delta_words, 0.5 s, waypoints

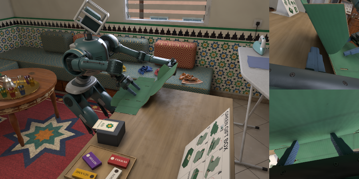R 0 707 1305, 74 62 -26, 33 0 94, 80. L 217 642 1391, -39 18 -90, -92 0 39, 0. Base. Camera 725, -1 47 88, 100 2 0

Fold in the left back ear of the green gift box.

R left 2 down 11 near 1 tipaway 1 tipleft 2 L right 8 down 21 away 42 tipaway 8 ccw 7 tipright 3 open 1 B500500500
